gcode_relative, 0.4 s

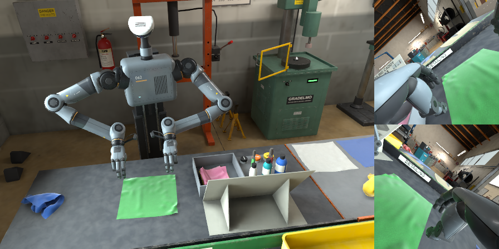R 430 -237 921, 33 -6 -94, 93 -16 33, 46, tips 17 15 124, 26 78 125, 6 78 125, -13 40 66. L 468 -12 923, 33 -6 -94, -93 17 -33, 46, tips 17 -15 124, 26 -78 125, 6 -78 124, -13 -40 67. Base. Camera 1518 -219 1782, -83 24 -50, 30 95 -4

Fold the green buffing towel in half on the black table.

T1 G91 G1 X11.9 Y-0.6 Z7.0 A0.7 B3.1 C0.1 S46.2
T2 G91 G1 X11.4 Y-1.6 Z8.1 A0.8 B3.4 C-0.1 S46.2
